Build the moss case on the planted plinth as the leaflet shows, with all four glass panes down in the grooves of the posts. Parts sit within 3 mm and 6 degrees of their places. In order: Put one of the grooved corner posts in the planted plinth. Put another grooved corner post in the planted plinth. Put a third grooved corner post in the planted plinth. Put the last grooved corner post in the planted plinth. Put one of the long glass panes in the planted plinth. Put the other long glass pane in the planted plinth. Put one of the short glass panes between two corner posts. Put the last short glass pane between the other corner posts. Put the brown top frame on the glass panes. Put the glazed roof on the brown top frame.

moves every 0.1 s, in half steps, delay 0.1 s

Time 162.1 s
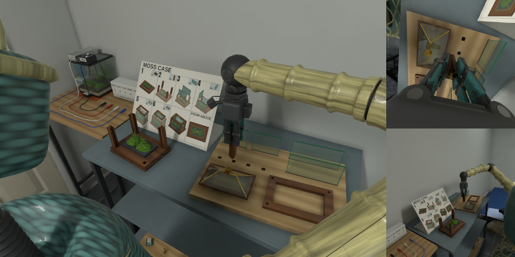C535 R523623412501600500547500588019e600559317

R373492514500508502500e437456576
R371492516502506502500e431458576
R371490516502506502500e425460575
R373492514500508502500e421462573
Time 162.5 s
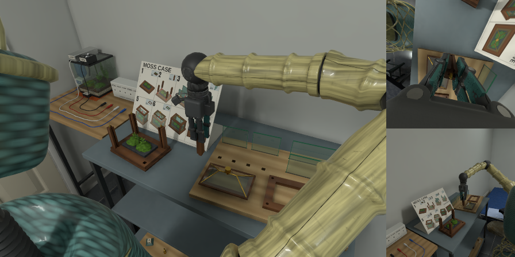C535 R499621415500600500552500586019e586548334

R373492514500508502500e415464571
R373492516500508502500e411466568
R373492516502508502500e407470566
R377496514502508502500e408474560
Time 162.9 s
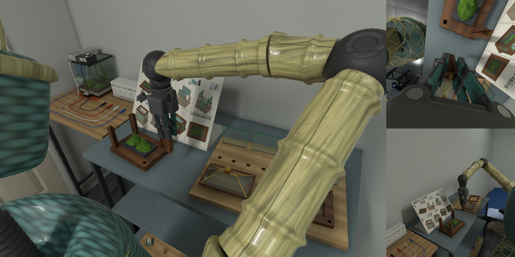C535 R468619419500600500557500582019e567540350

R389504513502508502500e412482554
R417514511e435494542
R449522507500502502500
R478516503
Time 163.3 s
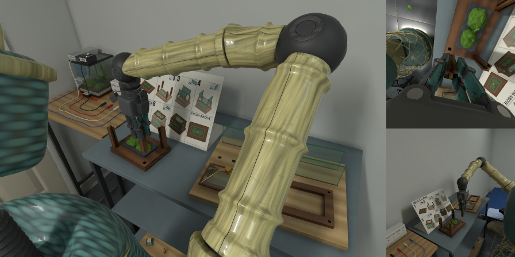C535 R447621421500600501561499580019e549536362

R494506502
hold
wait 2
R502500500
hold
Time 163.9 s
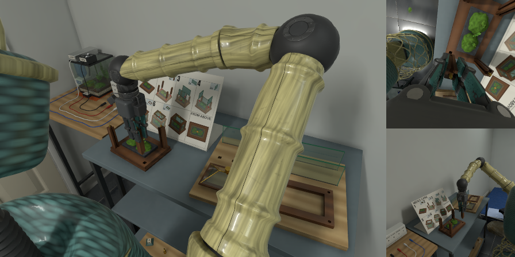C535 R445623421499600500561500579019e547536364

R502500498
hold
hold
hold
R498512502
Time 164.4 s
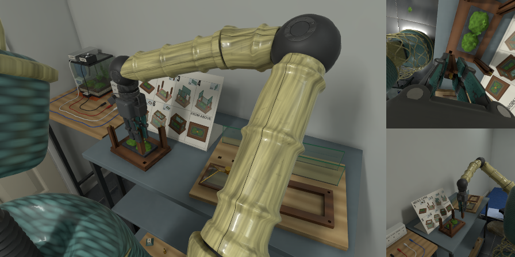C535 R446623421499600500561500579019e547536363

R498528502
R498540500
R500542500e501516514
R500534500e503516514
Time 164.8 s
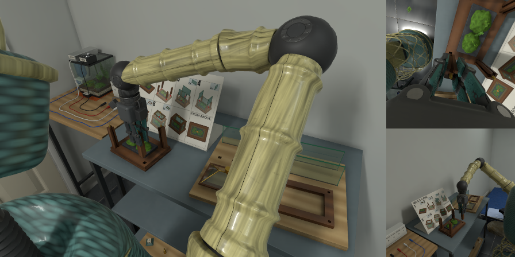C535 R445627421499600500561500579019e547537365

R500526500e501510510
R500520500e500506506
R500516498e500506504
R500516500e500506504
